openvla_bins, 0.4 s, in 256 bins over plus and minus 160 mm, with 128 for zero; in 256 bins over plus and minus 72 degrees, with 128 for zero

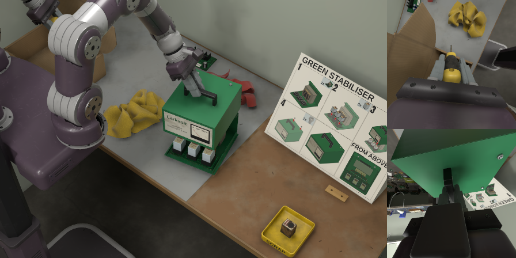R 12 -116 1713, 45 74 51, 45 -68 58, 16. L -425 -322 1882, 50 59 63, -42 80 -42, 33. Base. Camera 2313, 0 -65 -76

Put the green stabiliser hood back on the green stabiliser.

134 137 132 129 125 129 0 128 128 128 128 128 128 0 128 128 128
